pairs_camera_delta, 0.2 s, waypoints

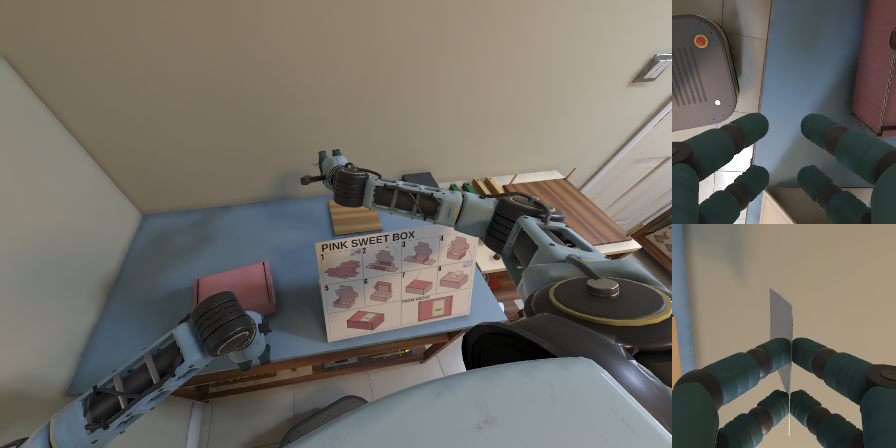R -21 -164 713, -24 -41 88, -11 -89 -44, 0, tips 19 -2 130, 19 10 130, -19 9 130, -19 -3 130. L -173 258 552, -5 52 85, -30 -82 49, 18, tips 19 17 131, 19 -17 131, -19 -17 131, -19 17 131. Base. Head -26 50. Camera 746, 0 -64 -77

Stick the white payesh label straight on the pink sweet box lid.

R: position x=+1 y=+0 z=+0 rotation rx=+0.0 ry=-0.2 rz=+0.1 thumb thumb_x=+0 thumb_y=+8 thumb_z=-4 index index_x=+0 index_y=-13 index_z=-5 middle middle_x=+0 middle_y=-14 middle_z=-7 ring ring_x=+0 ring_y=+14 ring_z=-7 | L: position x=+1 y=+0 z=+0 rotation rx=-0.1 ry=-0.2 rz=+0.1 grip=-1 index index_x=+0 index_y=+0 index_z=+0 middle middle_x=+0 middle_y=+0 middle_z=+0 ring ring_x=+0 ring_y=+0 ring_z=+0 | base forward=+6 left=+21 turn_left=+0.1
